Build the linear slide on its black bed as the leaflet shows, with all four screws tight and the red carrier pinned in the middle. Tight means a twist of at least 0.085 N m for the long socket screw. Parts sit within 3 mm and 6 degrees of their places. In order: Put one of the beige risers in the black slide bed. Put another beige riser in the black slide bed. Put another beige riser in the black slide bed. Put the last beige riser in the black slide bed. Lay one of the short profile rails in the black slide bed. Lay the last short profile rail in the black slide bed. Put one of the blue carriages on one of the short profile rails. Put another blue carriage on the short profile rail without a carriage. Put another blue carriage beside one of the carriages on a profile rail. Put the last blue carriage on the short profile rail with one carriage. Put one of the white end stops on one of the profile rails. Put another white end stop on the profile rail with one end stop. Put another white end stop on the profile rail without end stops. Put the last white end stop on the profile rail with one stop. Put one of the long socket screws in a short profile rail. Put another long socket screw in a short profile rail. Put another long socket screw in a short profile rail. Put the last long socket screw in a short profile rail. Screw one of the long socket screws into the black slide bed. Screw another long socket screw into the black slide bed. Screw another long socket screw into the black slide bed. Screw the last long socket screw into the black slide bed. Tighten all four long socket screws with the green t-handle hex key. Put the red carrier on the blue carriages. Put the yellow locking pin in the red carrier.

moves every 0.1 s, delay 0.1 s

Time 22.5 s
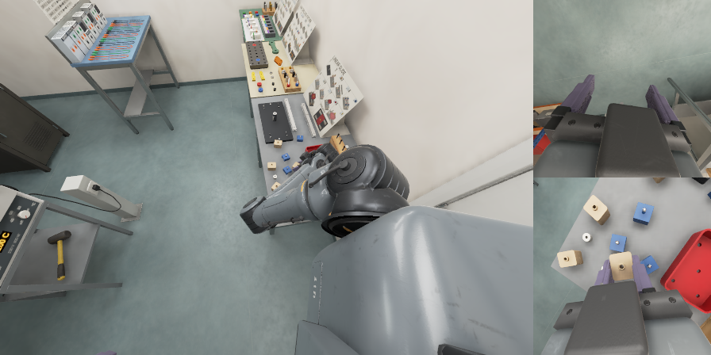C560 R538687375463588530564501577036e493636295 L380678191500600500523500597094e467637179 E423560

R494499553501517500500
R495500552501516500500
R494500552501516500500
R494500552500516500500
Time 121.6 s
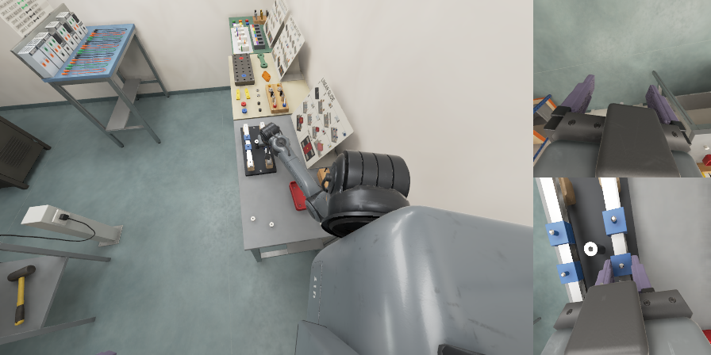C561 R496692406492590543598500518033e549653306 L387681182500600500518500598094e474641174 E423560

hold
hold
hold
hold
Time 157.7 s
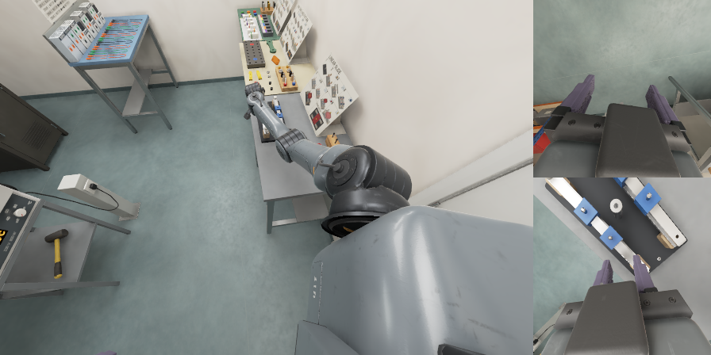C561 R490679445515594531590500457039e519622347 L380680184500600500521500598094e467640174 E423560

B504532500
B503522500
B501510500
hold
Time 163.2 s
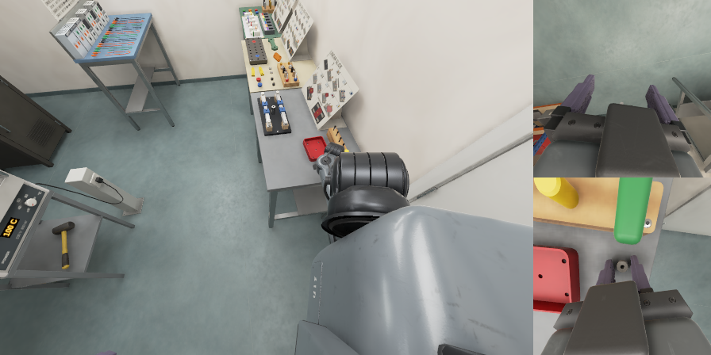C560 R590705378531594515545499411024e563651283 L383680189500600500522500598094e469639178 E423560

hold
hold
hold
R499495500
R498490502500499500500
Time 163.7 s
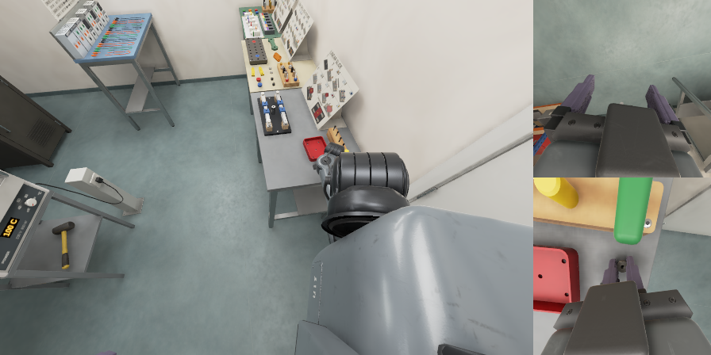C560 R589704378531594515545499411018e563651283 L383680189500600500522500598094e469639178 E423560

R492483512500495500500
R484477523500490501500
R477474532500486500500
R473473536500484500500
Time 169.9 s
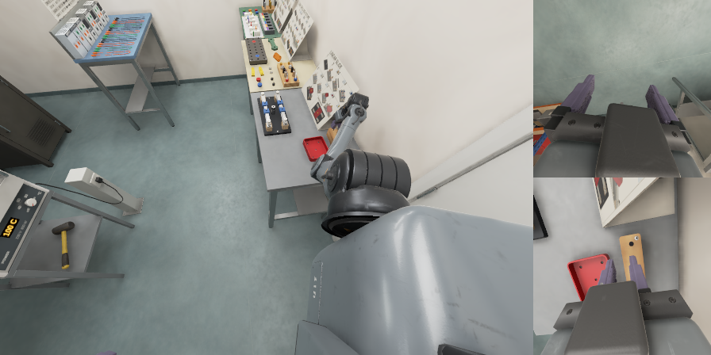C560 R596678433495594534599500516027e554637336 L383680189500600500522500598094e469639178 E423560

R510507497
R503505499
hold
R500500500
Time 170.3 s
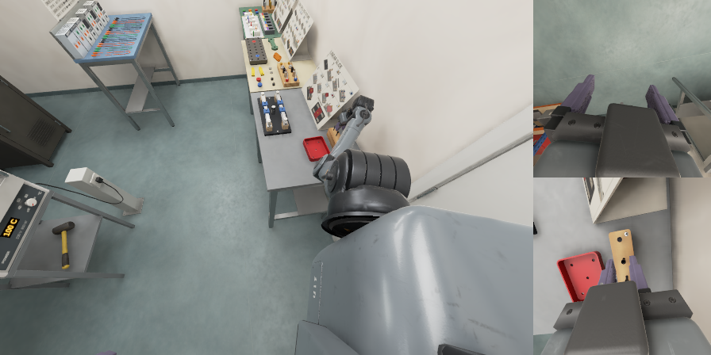C560 R600680431495594534599500516027e557637336 L383680189500600500522500598094e469639178 E423560

hold
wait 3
R501508500
R501515499
R501515499
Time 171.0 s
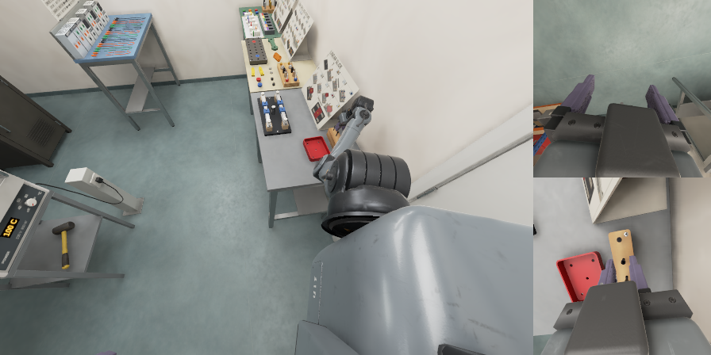C560 R601682431495594534599499516027e557638335 L383680189500600500522500598094e469639178 E423560

R500512499
R500508500
R500505500500500501473
hold
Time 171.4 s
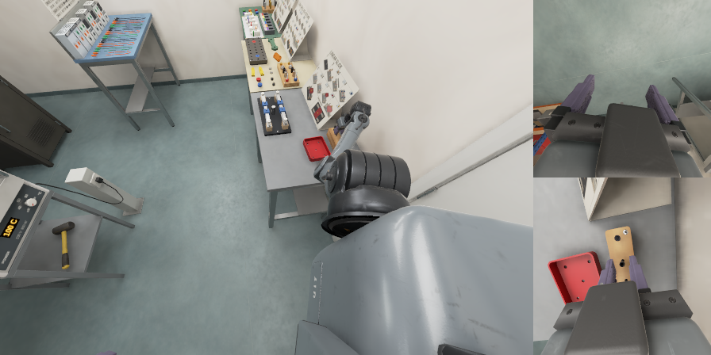C560 R601687431495594534599500516027e557638335 L383680189500600500522500598094e469639178 E423560

R500500501
hold
hold
hold
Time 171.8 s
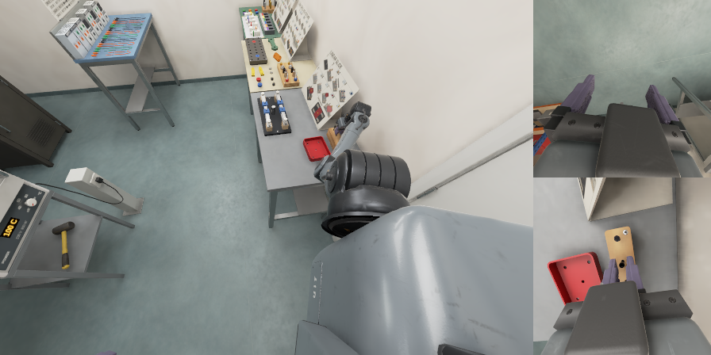C560 R601687431494594534599500516010e557638335 L383680189500600500522500598094e469639178 E423560

hold
hold
R500490500
R500478500
R500470500
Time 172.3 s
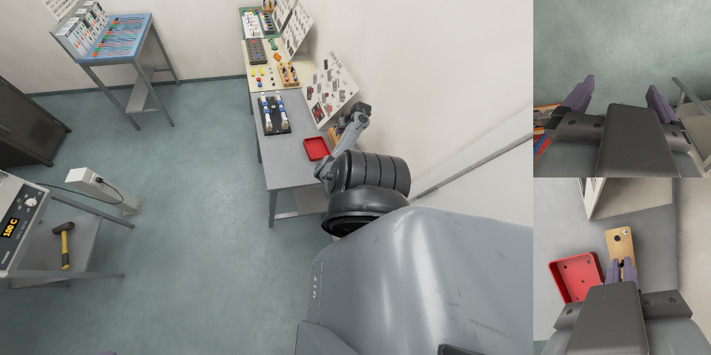C560 R601684431494594534599500516009e557637335 L383680189500600500522500598094e469639178 E423560

R498468501
R488473505
R475481509
R463488513500500500500
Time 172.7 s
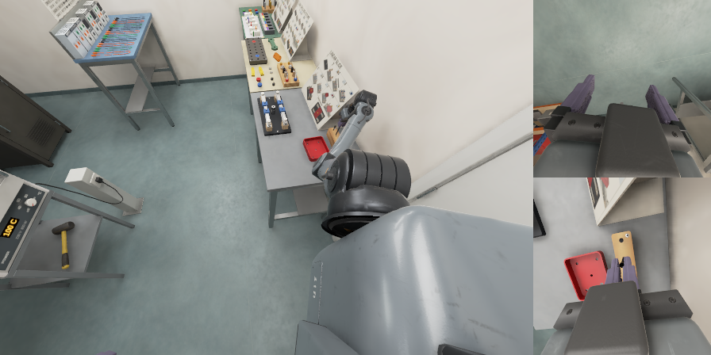C560 R597672432495594534599500516009e554636338 L383680189500600500522500598094e469639178 E423560

R457493516
R454496517
R454496518
R454495518
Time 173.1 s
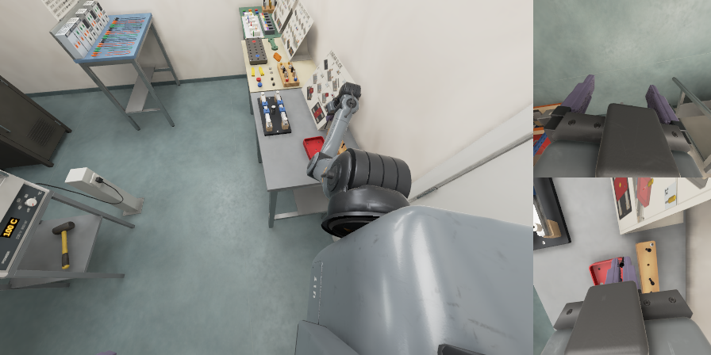C560 R578669439495594534599500515009e549636339 L383680189500600500522500598094e469639178 E423560

R454494518
R454495517
R454495517
R455495518
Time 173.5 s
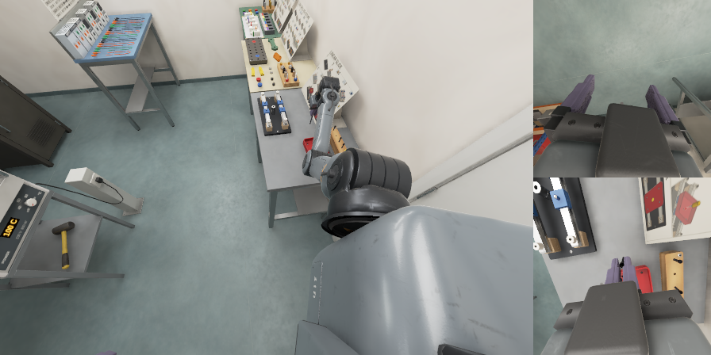C560 R557666447495594534599500515009e544634342 L383680189500600500522500598094e469639178 E423560

R455495518
R456495516
R459496515
R466498513
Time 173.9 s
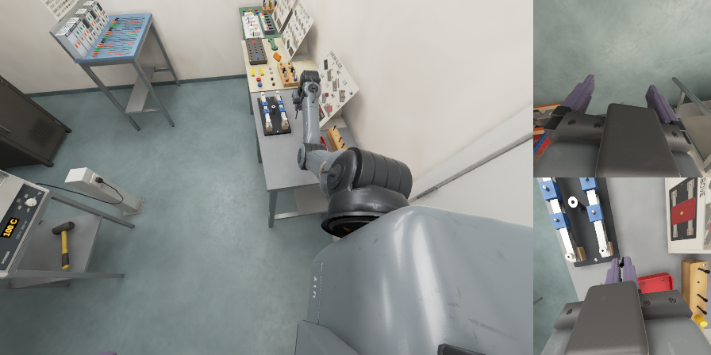C560 R538664455495594534599500516009e539628348 L383680189500600500522500598094e469639178 E423560

R474500510
R485504505
R494507502
R499506500
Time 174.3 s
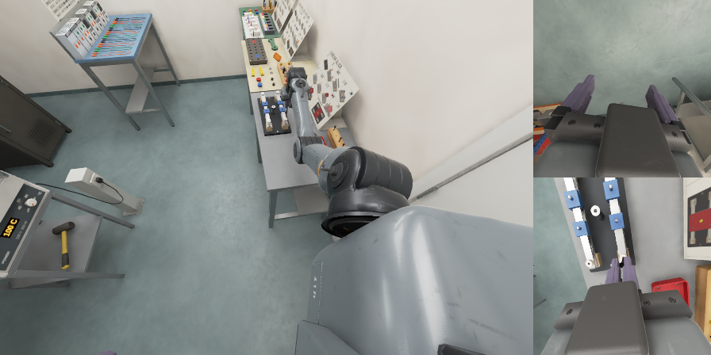C560 R528665458495594534599500516009e537626350 L383680189500600500522500598094e469639178 E423560

hold
R500500500
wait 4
R500501500
R501503498
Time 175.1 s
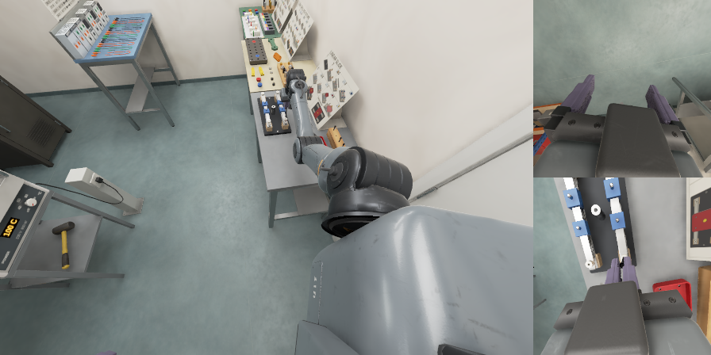C560 R528666458494594534599500516009e537626350 L383680189500600500522500598094e469639178 E423560

R501505497
R501505498499500499500
R500505500
R500505501
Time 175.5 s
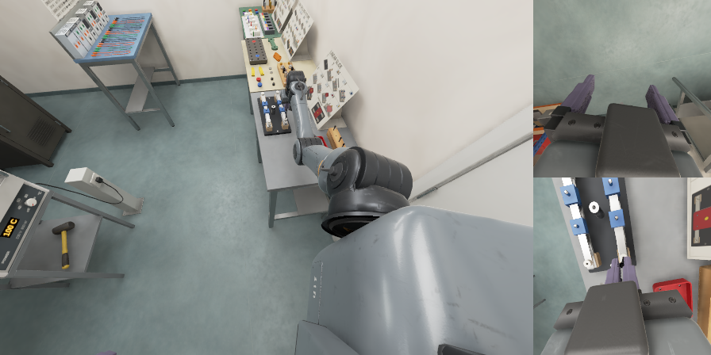C560 R528668457495594533599500516009e537627349 L383680189500600500522500598094e469639178 E423560

R500506500
R500506499
R499506500
R499505500
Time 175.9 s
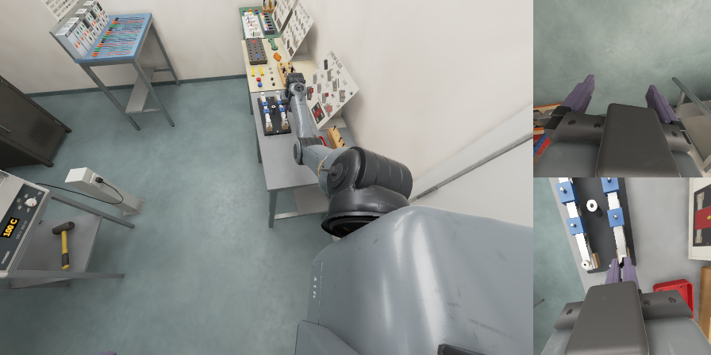C560 R528671457495594533599499516009e537627349 L383680189500600500522500598094e469639178 E423560

R500505500
hold
R500502500
hold
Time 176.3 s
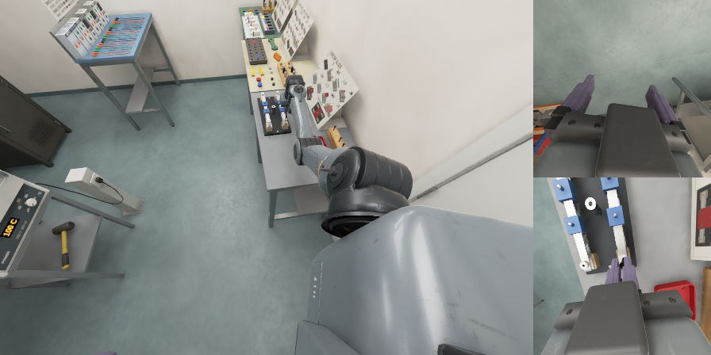C560 R528673457495594533599499516009e537627349 L383680189500600500522500598094e469639178 E423560

hold
R500506500
R500514500
R500517500
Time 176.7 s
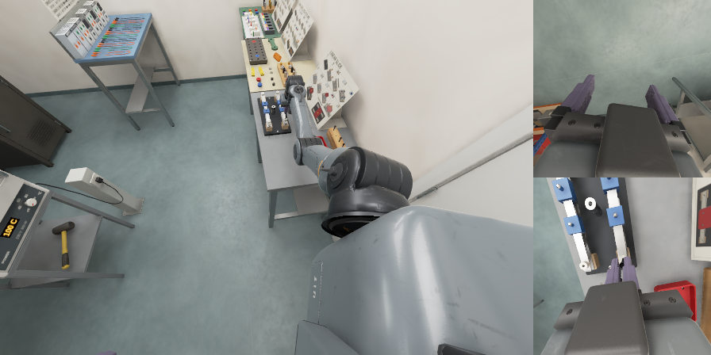C560 R528675458495594533599499516009e537627349 L383680189500600500522500598094e469639178 E423560

R500517500
R500516500
R500514500
R500510500
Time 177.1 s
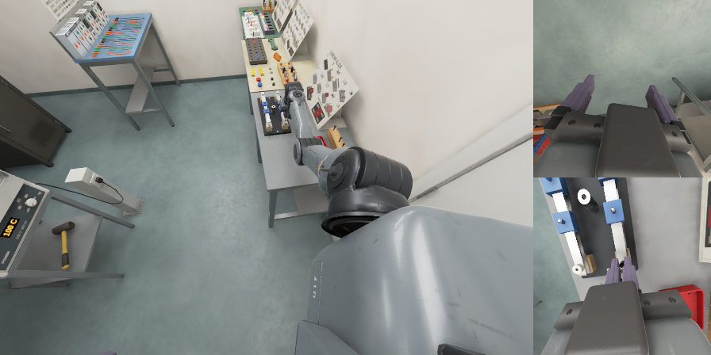C560 R528681458495594533599499516009e537627349 L383680189500600500522500598094e469639178 E423560

R500506500
hold
hold
R500500500
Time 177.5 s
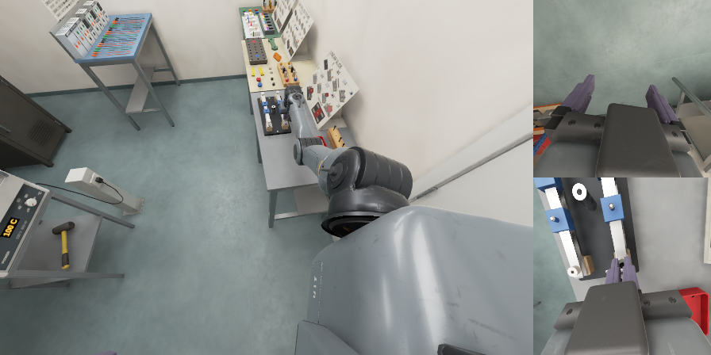C560 R528685458495594533599499516009e537627349 L383680189500600500522500598094e469639178 E423560

hold
R500500500500500500514
R500499500500500500513
hold
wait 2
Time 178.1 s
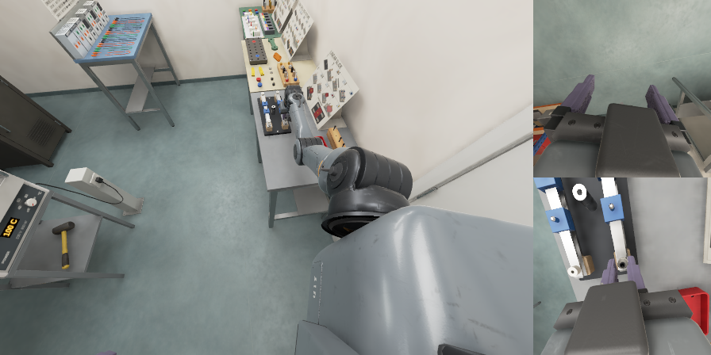C560 R528684458495594533599499516022e537627349 L383680189500600500522500598094e469639178 E423560

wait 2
R500495500
R502490499500500500505
R515490493501499500500
R529493485500497500500
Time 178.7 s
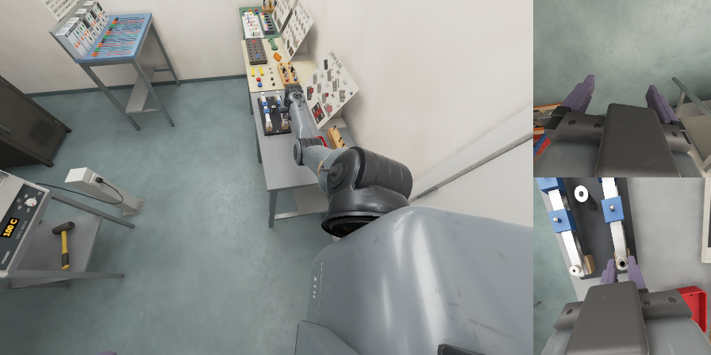C560 R529681457495594533599499516022e538629347 L383680189500600500522500598094e469639178 E423560

R540496479500495500500
R544497478500494500500
R545499478500494500500
R545499478500495500500
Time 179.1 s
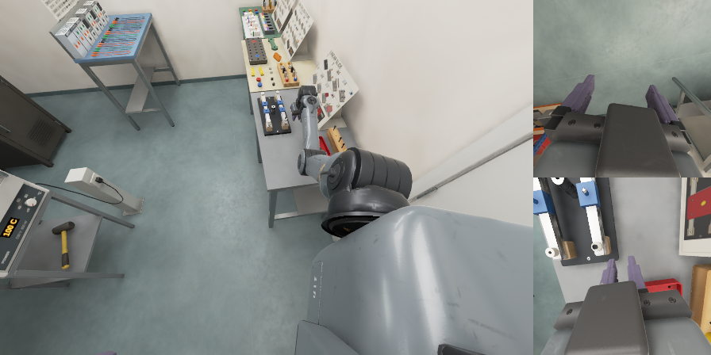C560 R547680448492594533597499524022e543636339 L383680189500600500522500598094e469639178 E423560

R545499477500495500500
R545499477499495500500
R545499477499494500500
R545498478500494500500
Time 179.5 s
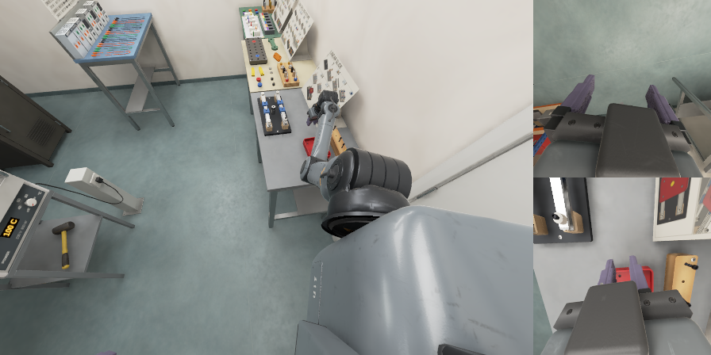C560 R564679439490594533595500530027e545639335 L383680189500600500522500598094e469639178 E423560

R545498478500495500500
R545499477500495500500
R543499478500495500500
R540498480500495499500
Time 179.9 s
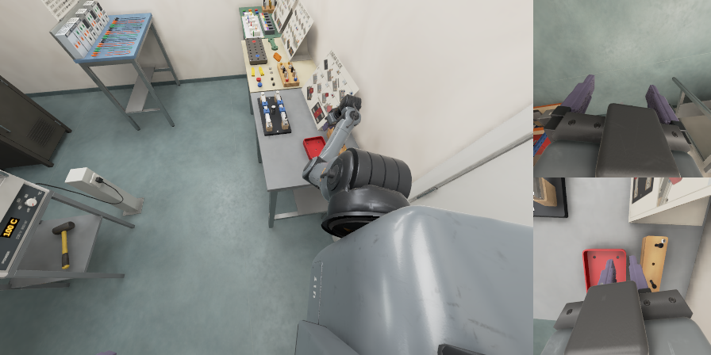C560 R587678428486594532592500539027e549639335 L383680189500600500522500598094e469639178 E423560

R534498483499496499500
R527500486499497500500
R517504491500498500500
R508506496
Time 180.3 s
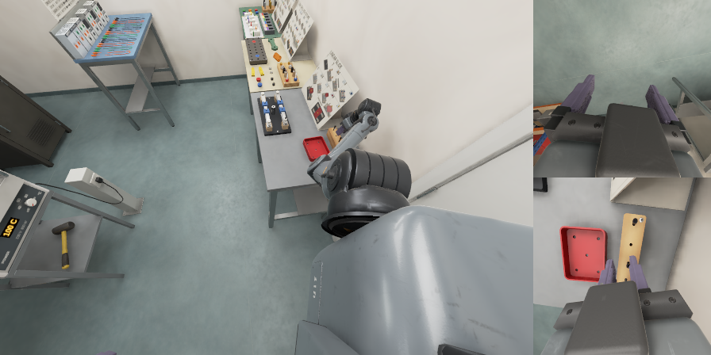C560 R601678421485594531589500545027e553638336 L383680189500600500522500598094e469639178 E423560

R503505499
hold
hold
hold
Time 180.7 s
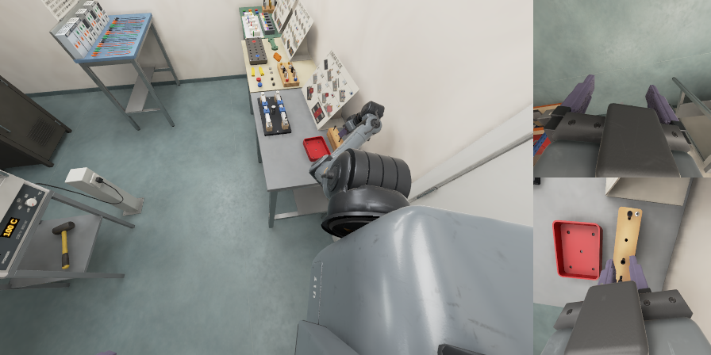C560 R602680420485594531589500545027e554638336 L383680189500600500522500598094e469639178 E423560

hold
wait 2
R500508499
R500515499
R500516499
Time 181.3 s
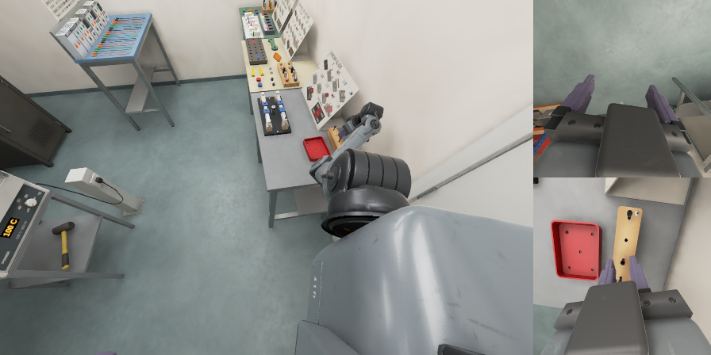C560 R602683420485594531589500545027e554639334 L383680189500600500522500598094e469639178 E423560

R500512500
R500508500
R500504499500499500473
R500502499
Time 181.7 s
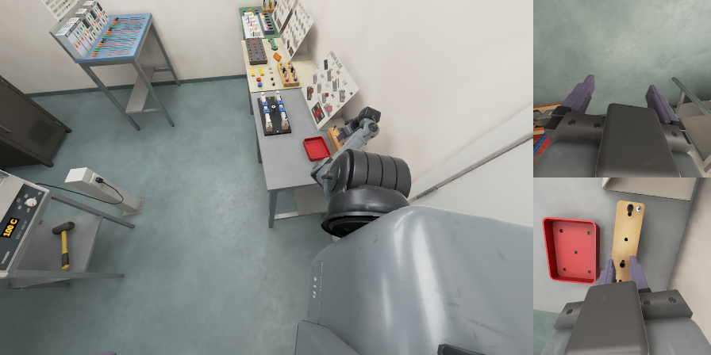C560 R602687420485594531589500545027e555639334 L383680189500600500522500598094e469639178 E423560

R500501500
hold
hold
hold
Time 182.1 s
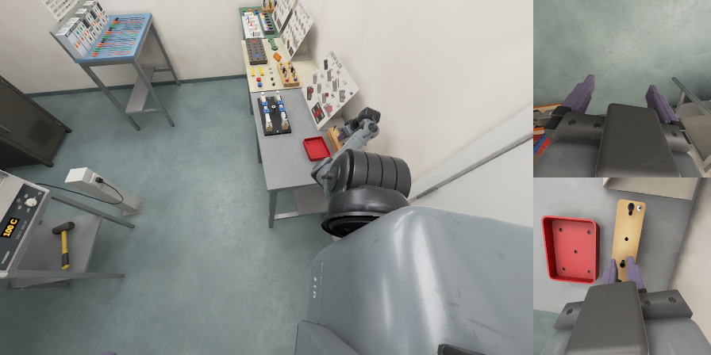C560 R602687420484594531589500546009e555639334 L383680189500600500522500598094e469639178 E423560

hold
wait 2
R500490500
R500478500
R500469501
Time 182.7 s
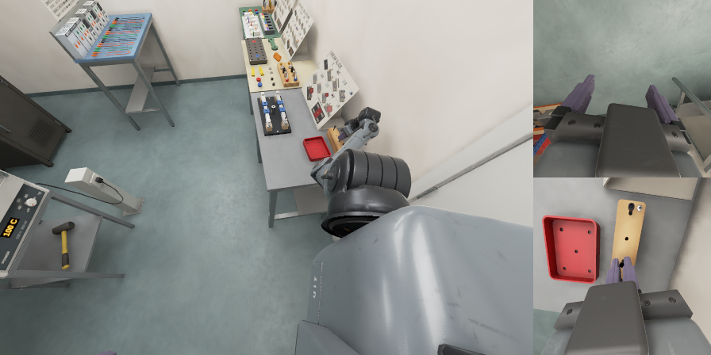C560 R602684420485594531589500546009e554638335 L383680189500600500522500598094e469639178 E423560

R497467502
R486473505500502500500
R473482509499503500500
R461490513499503500500
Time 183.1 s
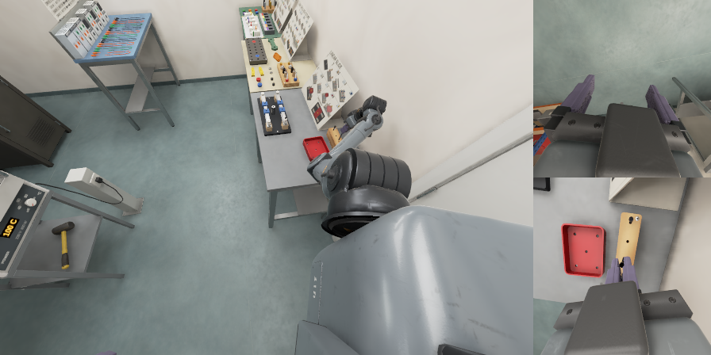C560 R598671421485594531590499544009e549637337 L383680189500600500522500598094e469639178 E423560

R454495516500504501500
R452496517501504501500
R452497517500504500500
R452496517500504500500
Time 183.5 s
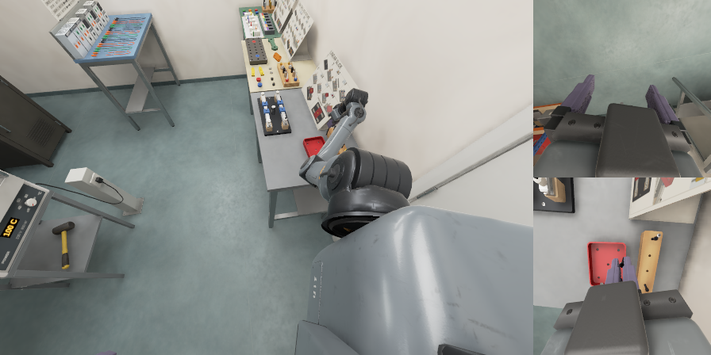C560 R581669427487594531592500539009e543639335 L383680189500600500522500598094e469639178 E423560

R452496517500504501500
R452496517501504501500
R452497517501505500500
R452497517500505500500
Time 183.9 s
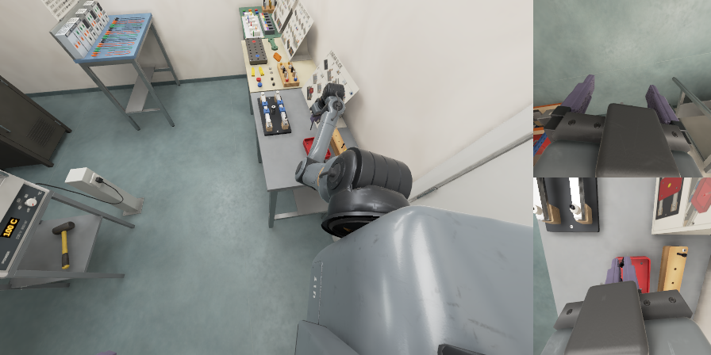C560 R556667436489594533595500532009e539640334 L383680189500600500522500598094e469639178 E423560

R453496517500504500500
R452495517500504501500
R452496517500504501500
R452496517500504500500
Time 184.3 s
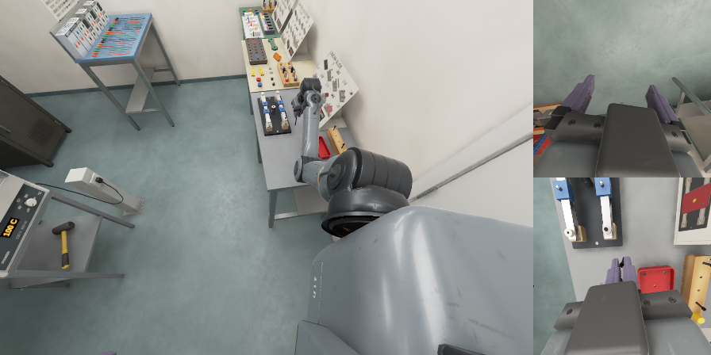C560 R535666443491594533597500525009e537636339 L383680189500600500522500598094e469639178 E423560

R452495517501504500500
R454496516501504500500
R456497515500504501500
R463498513500503501500
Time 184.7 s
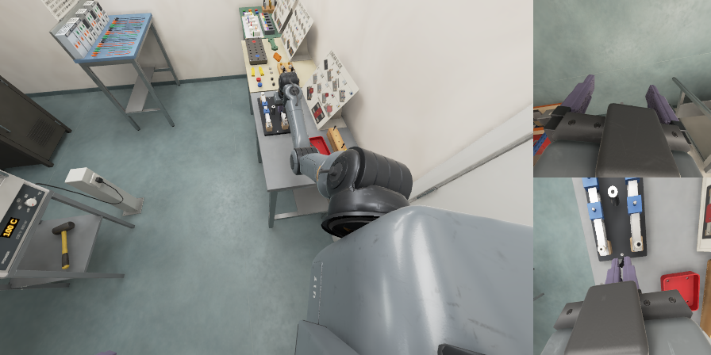C560 R516664450494594534598499520009e534632344 L383680189500600500522500598094e469639178 E423560

R471500510501502500500
R483505505
R493508502500501500500
hold
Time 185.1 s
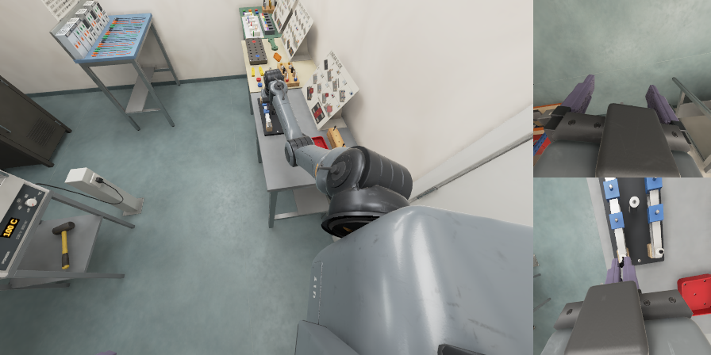C560 R503665454495594534599499516009e529626349 L383680189500600500522500598094e469639178 E423560

R500501500
hold
hold
hold
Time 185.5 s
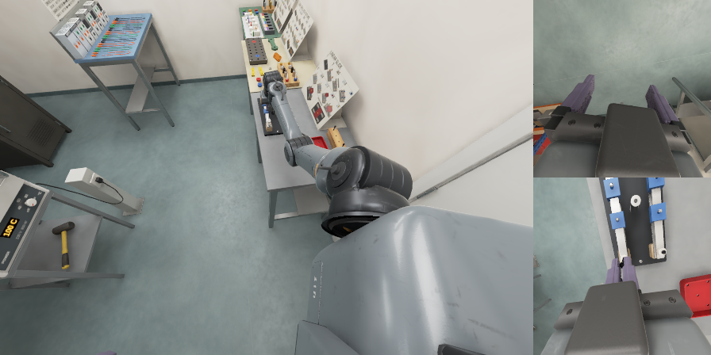C560 R503666454495594534599500515009e529626349 L383680189500600500522500598094e469639178 E423560

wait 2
R500501500
R500503499
R500505498
R500506498
R500505499
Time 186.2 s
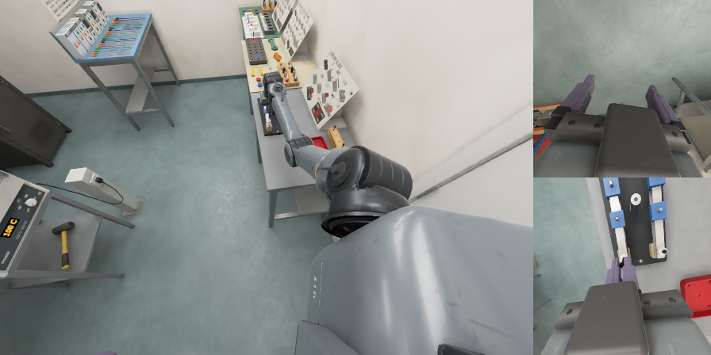C560 R503668454495594534599500515009e529627348 L383680189500600500522500598094e469639178 E423560

R500505500
R501506500
R501506500
R500506500
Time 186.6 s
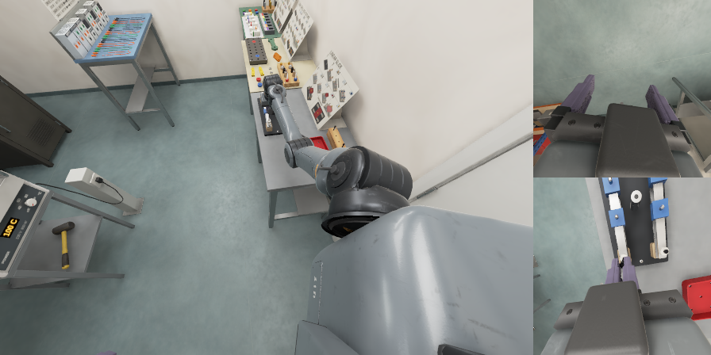C560 R503670454495594534599500515009e529627348 L383680189500600500522500598094e469639178 E423560

R500505500
R500505500
R500504500
hold
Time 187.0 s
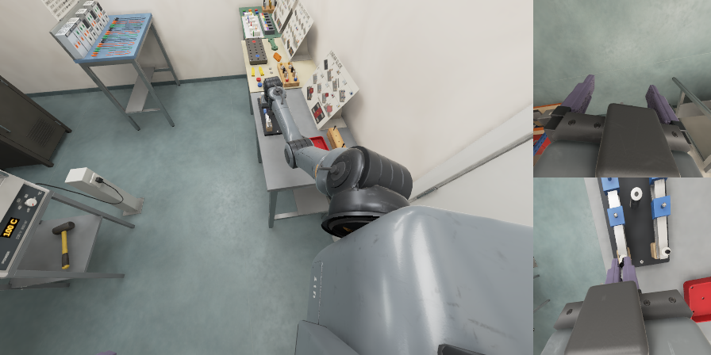C560 R503673453495594534599500515009e529627347 L383680189500600500522500598094e469639178 E423560

hold
R500501500
R500507500
R500514500
R500517500
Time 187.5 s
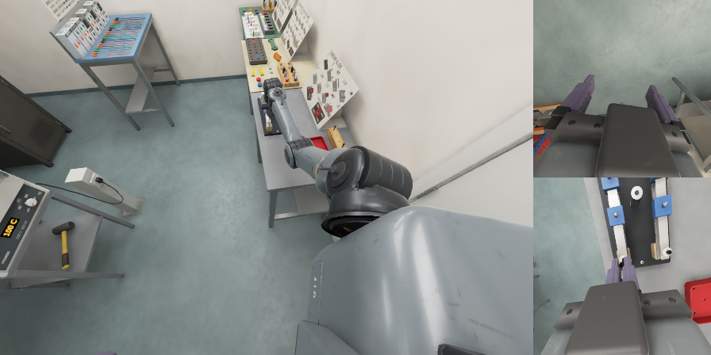C560 R503675453495594534599500515009e529627347 L383680189500600500522500598094e469639178 E423560

R500516500
R500515500
R500514500
R500510500
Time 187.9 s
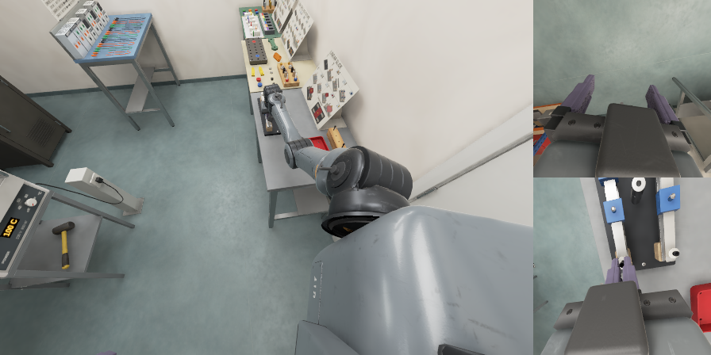C560 R503681453495594534599500515009e529627347 L383680189500600500522500598094e469639178 E423560

R500506500
R500503500
hold
hold
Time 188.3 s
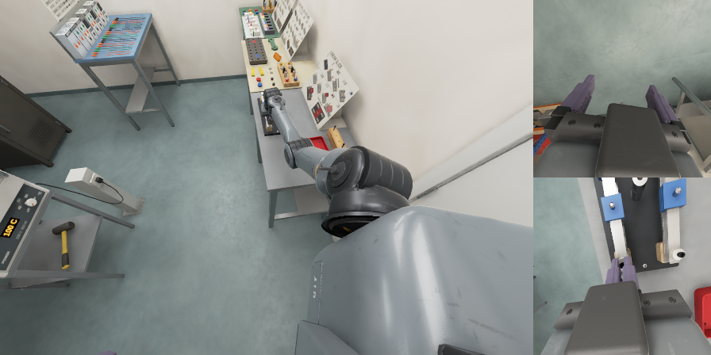C560 R503685453495594534599500515009e529627347 L383680189500600500522500598094e469639178 E423560

R500500500500500500514
hold
hold
hold
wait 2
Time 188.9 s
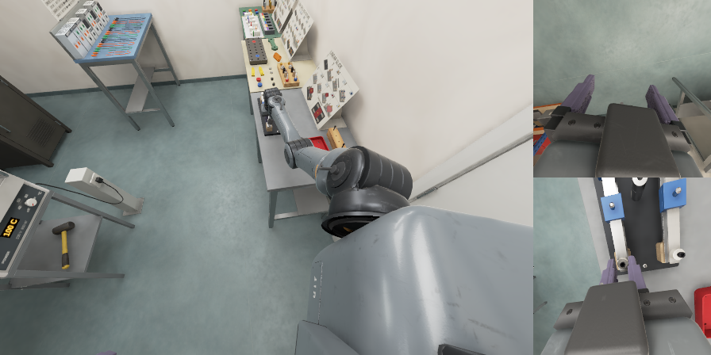C560 R503685453495594534599500515023e529627347 L383680189500600500522500598094e469639178 E423560

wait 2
R500494500
R503489499500500500504
R516490493e512512491
R530494486501500501500e518521482
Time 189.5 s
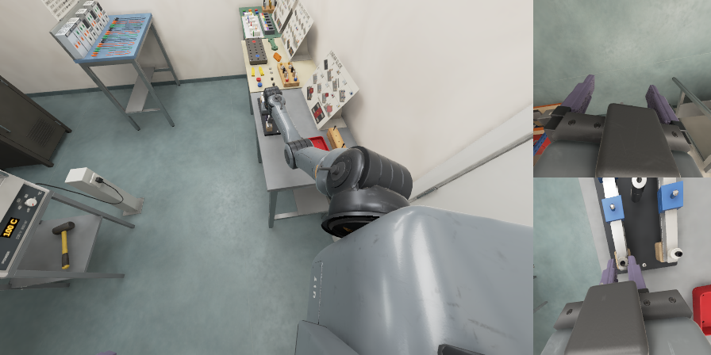C560 R504681453495594534599500516023e531630346 L383680189500600500522500598094e469639178 E423560

R542497481
R546498479502500500500
R547499479
R548499478501500500500
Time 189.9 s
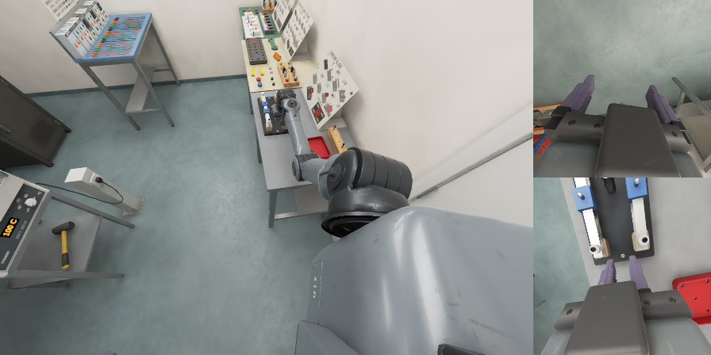C560 R523680445494593537599500515027e539640334 L383680189500600500522500598094e469639178 E423560

R548499479502500500500
R548499479502500500500
R548499478501500500500
R547499479501500500500
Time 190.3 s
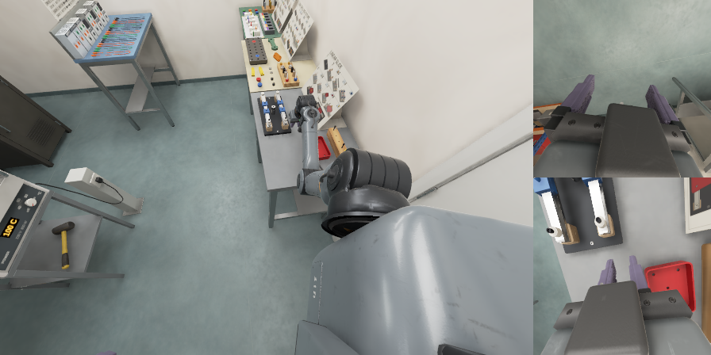C560 R544679435494592539599500516027e541645324 L383680189500600500522500598094e469639178 E423560

R547499479502500500500
R547499479
R547499479501500500500
R548498480502500500500
